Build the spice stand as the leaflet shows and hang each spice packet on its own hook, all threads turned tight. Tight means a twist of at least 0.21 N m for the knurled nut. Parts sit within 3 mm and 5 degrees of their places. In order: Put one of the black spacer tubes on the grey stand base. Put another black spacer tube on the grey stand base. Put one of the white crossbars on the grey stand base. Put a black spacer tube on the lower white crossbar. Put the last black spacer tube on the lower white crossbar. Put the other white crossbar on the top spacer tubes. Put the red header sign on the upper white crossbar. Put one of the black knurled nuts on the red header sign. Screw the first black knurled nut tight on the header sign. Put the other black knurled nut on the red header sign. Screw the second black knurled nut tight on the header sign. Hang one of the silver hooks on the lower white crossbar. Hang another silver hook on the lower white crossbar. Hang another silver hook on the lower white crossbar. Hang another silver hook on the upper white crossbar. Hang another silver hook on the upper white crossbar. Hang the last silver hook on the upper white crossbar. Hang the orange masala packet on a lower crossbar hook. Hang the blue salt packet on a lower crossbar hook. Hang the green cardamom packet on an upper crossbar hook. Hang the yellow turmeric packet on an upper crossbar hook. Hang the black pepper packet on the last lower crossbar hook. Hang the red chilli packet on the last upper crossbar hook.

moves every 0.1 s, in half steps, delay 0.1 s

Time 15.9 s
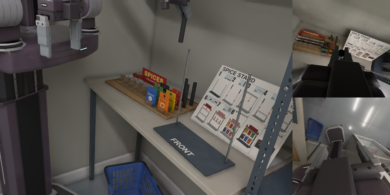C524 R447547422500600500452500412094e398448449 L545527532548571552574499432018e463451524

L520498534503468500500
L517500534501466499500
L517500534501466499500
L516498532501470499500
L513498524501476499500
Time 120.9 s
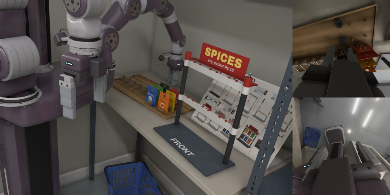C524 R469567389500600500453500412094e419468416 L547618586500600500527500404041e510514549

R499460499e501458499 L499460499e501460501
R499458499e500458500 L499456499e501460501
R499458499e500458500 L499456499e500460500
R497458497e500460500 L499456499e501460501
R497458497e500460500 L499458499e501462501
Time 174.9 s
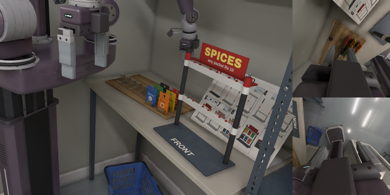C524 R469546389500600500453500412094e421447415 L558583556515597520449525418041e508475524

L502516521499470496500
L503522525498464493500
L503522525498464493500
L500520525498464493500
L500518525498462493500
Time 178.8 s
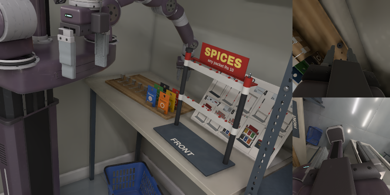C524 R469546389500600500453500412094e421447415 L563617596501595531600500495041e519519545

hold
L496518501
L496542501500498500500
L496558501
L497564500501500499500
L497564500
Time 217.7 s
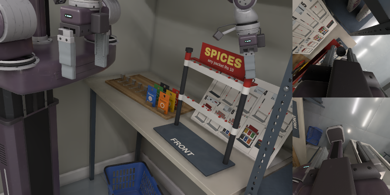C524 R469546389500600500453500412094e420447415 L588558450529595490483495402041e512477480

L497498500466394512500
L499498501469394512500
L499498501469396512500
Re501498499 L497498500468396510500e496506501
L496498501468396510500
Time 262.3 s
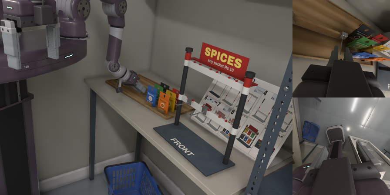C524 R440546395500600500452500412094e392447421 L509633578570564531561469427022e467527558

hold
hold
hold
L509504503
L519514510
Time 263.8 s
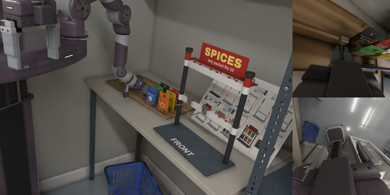C524 R440546395500600500452500412094e392447421 L518641582570565530560470426003e472535557

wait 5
L497498497
hold
hold
L496474499
L497450497
L499430496
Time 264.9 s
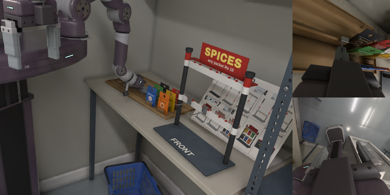C524 R440546395500600500452500412094e392447421 L518636582570565530560470426003e472530557

L500418492
L501412479501500501500
L505416460
L512426436
L517438416501502501500
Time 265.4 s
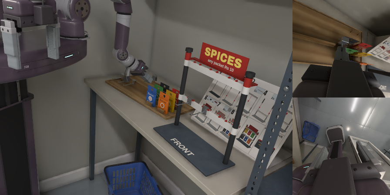C524 R440546395500600500452500412094e392447421 L519614573569565531561471426003e473508549

L518452404500504503500
L520464396499506501500
L520472394499506501500
L520476394500506503500
L518480392
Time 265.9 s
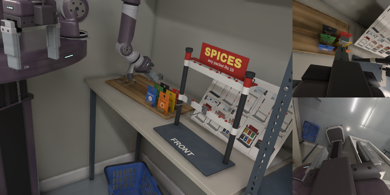C524 R440546395500600500452500412094e392447421 L524605546568567528559472424003e481497528

L518482392500506500500
L521484392500506500500
L525486394499506501500
L530486395499506501500
L535486398499508499500
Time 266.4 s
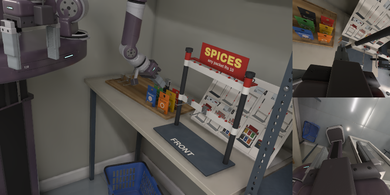C524 R440546395500600500452500412094e392447421 L531601516569568525556472422003e485493502

L541486400
L545486402499506499500
L550488403
L555490406500504500500
L560492407500504500500
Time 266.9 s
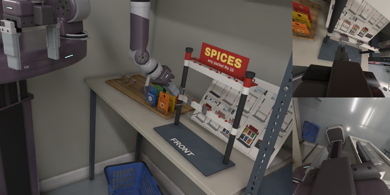C524 R440546395500600500452500412094e392447421 L544598489570568522553472420003e485493483

L560496410499504499500
L562502413
L564506414499504499500
L567510417496504499500
L564512423496504499500
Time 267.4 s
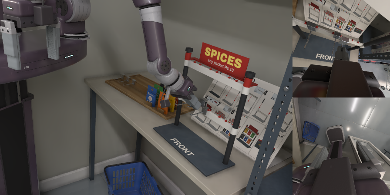C524 R440546395500600500452500412094e392447421 L561599465571568520551470419003e491500471

L551512438
L538508456
L521502478499502499500
hold
L499498504
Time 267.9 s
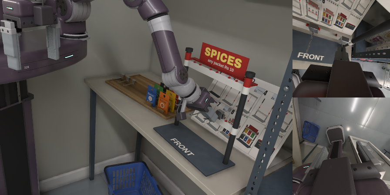C524 R440546395500600500452500412094e392447421 L570602454572568518549469419003e494507466

hold
hold
hold
L500498503
L499498504
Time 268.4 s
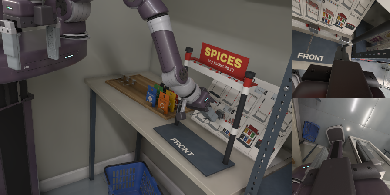C524 R440546395500600500452500412094e392447421 L570602454572567518549469418003e494507466

L499498504
hold
hold
hold
L514502511501500499500
L527506521501500496500
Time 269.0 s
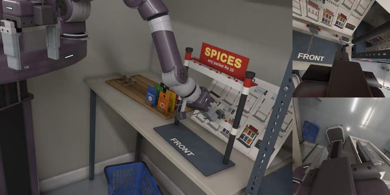C524 R440546395500600500452500412094e392447421 L570602455572567518549469418003e495508467

L523510517
L510512510
L503510506
L501508504
L501510501
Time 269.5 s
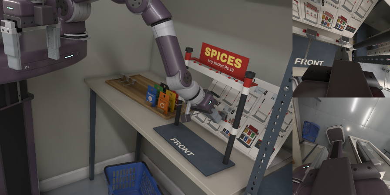C524 R440546395500600500452500412094e392447421 L575605458573566518549469418003e497512469

L500514500
L499520501
L497522503
L499514501
hold
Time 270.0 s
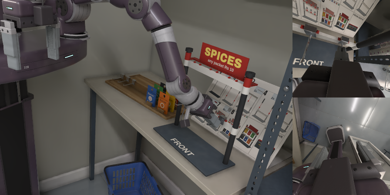C524 R440546395500600500452500412094e392447421 L575610458573566518548469418003e497516468

hold
hold
L497498503501498499519
hold
L499498501500500500500
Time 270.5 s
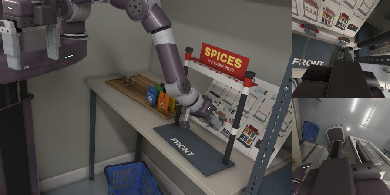C524 R440546395500600500452500412094e392447421 L575610458573566519549469418022e497517468

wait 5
L497498500
hold
L497498500
hold
hold
L487480493
L474462489
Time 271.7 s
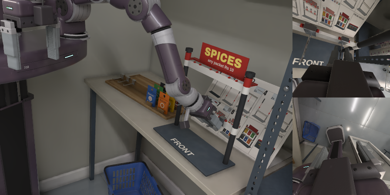C524 R440546395500600500452500412094e392447421 L574609457573566519549469418022e497515467

L469456489
L467460499503500500500
L461468529504498501500
L453474557506498503500
L449482579507496504500
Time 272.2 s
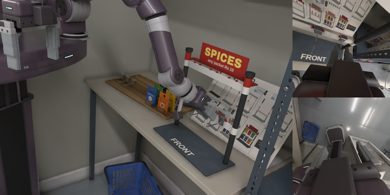C524 R440546394500600500452500412094e392447421 L565600460572566520549471418022e492503469

L446488593507496504500
L445494597506496503500
L445498597506496503500
L446502596506494503500
L448506597506494506500
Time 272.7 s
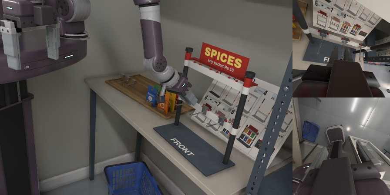C524 R440546395500600500452500412094e392447421 L551599484570567526552477418022e489495480

L448512597506496506500
L446516598504496504500
L446518596506496503500
L448520591506498503500
L448524591504498504500
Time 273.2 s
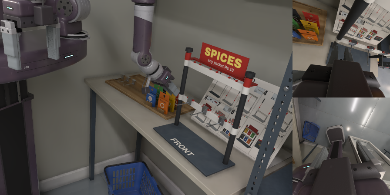C524 R440546395500600500452500412094e392447421 L538603510566568531556483419022e489496496

L448526591504498504500
L448526591504496504500
L446526590504496504500
L446526590504496504500
L448524588504496504500
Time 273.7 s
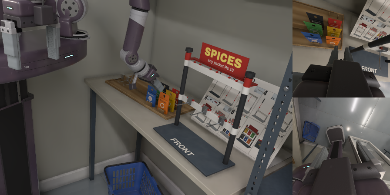C524 R440546395500600500452500412094e392447421 L524611535563570534558488419022e489502517

L448524588506496503500
L446524590504496501500
L448524588503496503500
L450524588503496503500
L452524590504494501500
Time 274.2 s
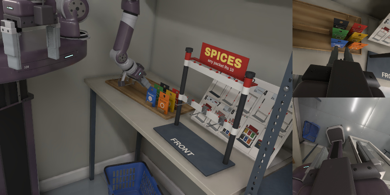C524 R440546395500600500452500412094e392447421 L510618560560570538560492421022e479510543

L450524591504494501500
L452524590504496501500
L452526590504498501500
L453526591504498501500
L455526590504496501500
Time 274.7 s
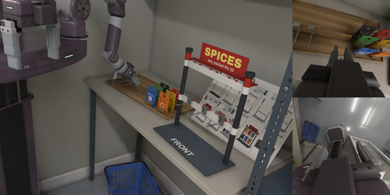C524 R440546395500600500452500412094e392447421 L497625585558569543562496422022e462518561

L455526590504496501500
L456524585504496501500
L463520567504498501500
L474514547504498501500
L488504521
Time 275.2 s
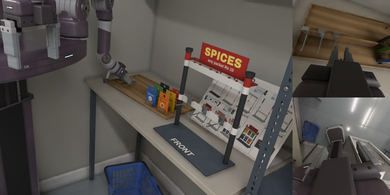C524 R440546395500600500452500412094e392447421 L486632607557568546564499423022e450525570

L497500506
hold
hold
hold
hold
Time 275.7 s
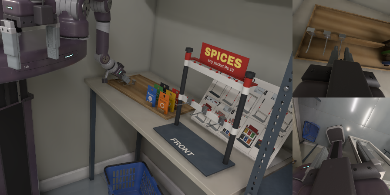C524 R440546395500600500452500412094e392447421 L485633609556568547564500423022e450526570

L500496497
L501496496
hold
hold
hold
L511516511
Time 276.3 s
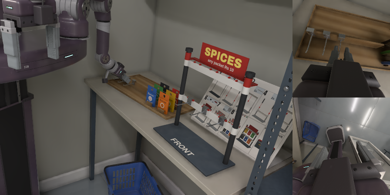C524 R440546395500600500452500412094e392447421 L486633609556568547564500423022e450526570

L522532524501500501500
L526536525
L524530521
L514516511
hold
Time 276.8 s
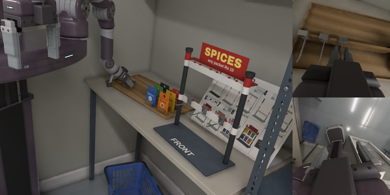C524 R440546395500600500452500412094e392447421 L492641615556568547564500423022e454535571

hold
L500498497500500500478
hold
hold
hold
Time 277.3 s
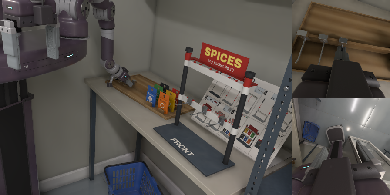C524 R440546395500600500452500412094e392447421 L492641614556568547564500423003e454535571

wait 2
L499476499
L499452499
L501438496
L505436489501500501500
L514438469
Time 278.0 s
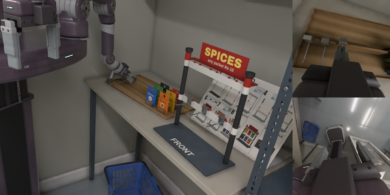C524 R440546395500600500452500412094e392447421 L492631614555568548565501424003e454523570

L523442445501500501500
L531448425501502501500
L537452413504502501500
L537456408504504501500
L537458405503504503500
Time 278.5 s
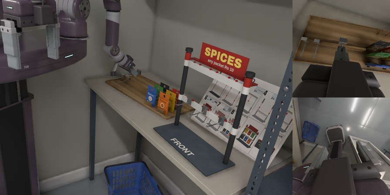C524 R440546395500600500452500412094e392447421 L499617596554568549564504423003e464508558

L537460405501504501500e543460427
L538460406501504501500
L540460405501504501500
L538460406503504500500
L537460405503504500500
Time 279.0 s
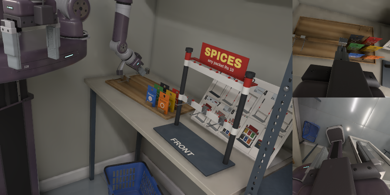C524 R440546395500600500452500412094e392447421 L510606571555568548562506422003e475497538

L537458405
L537458408501504501500
L537458408
L537458405500504500500
L537460405500504500500
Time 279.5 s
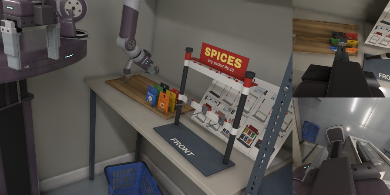C524 R440546395500600500452500412094e392447421 L521594543556568548560508420003e481487513

L537460405499504499500
L538458406499504499500
L538458406499506499500
L541458406497506500500
L543456407497504500500
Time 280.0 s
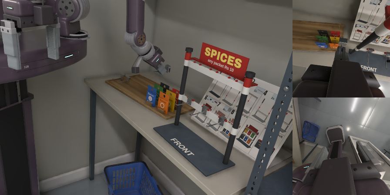C524 R440546395500600500452500412094e392447421 L529585520558568545557507418003e479478495

L543458407497504500500
L547458409497504500500
L551458410497504500500
L554458416496504499500
L558458417496504499500
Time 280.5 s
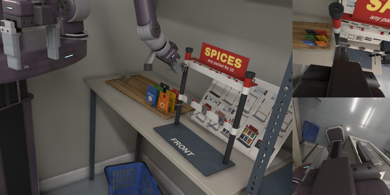C524 R440546395500600500452500412094e392447421 L542573495559569542554505416003e478473484

L561460420494504500500
L563462427493502499500
L553470443494502497500
L539478463496504499500
L521486481
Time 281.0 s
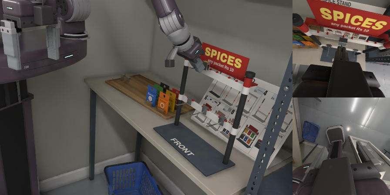C524 R440546395500600500452500412094e392447421 L558564476560571537552501415003e482474478

hold
hold
hold
hold
hold
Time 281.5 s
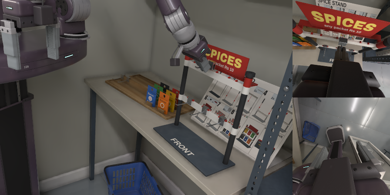C524 R440546395500600500452500412094e392447421 L559563475561571536551500414003e482474478

L497500503
L496500504
hold
hold
hold
L511500511501500496500
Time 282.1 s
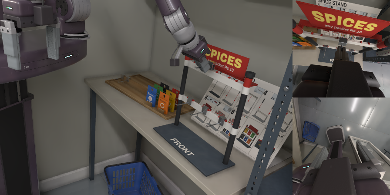C524 R440546395500600500452500412094e392447421 L559564475561571536551500414003e482474478

L524504521503500494500
L521508518
L510512510
L501510504
L500508503
